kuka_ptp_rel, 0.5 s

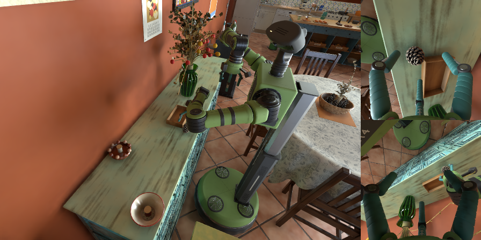R joints 115 15 -72 121 -57 97 -68, 255 -1 343, 0 0 -100, 0 100 0, 102. L joints 79 32 -95 118 60 -91 28, 441 98 85, 28 11 -95, 82 48 30, 93. Torso joints 819. Camera 238 922 830, 22 -73 -65, -94 -34 7

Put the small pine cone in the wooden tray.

R: PTP_REL {A1 0.02, A2 0.00, A3 0.02, A4 0.06, A5 0.02, A6 -0.03, A7 0.06}
L: PTP_REL {A1 -4.13, A2 -1.17, A3 -4.10, A4 -3.96, A5 -5.72, A6 4.76, A7 0.50}
